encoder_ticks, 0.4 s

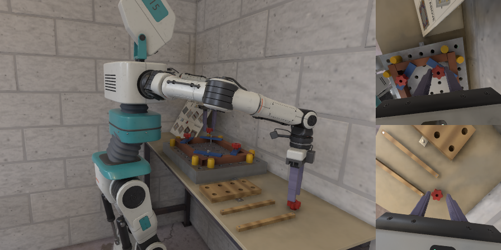R joints 62 87 -76 75 -88 76 58, 365 -633 51, 0 0 -100, 94 34 0, 52. L joints 97 8 -99 77 99 -85 145, 484 -5 140, -1 1 -100, 97 -24 -1, 41. Torso joints 389. Base. Camera -353 -1058 424, 54 82 -19, 84 -54 3
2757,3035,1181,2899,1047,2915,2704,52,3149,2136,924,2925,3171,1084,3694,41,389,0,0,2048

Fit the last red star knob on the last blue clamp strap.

2758,3035,1181,2898,1047,2915,2704,52,3137,2103,923,2882,3160,1093,3708,31,389,0,0,2048
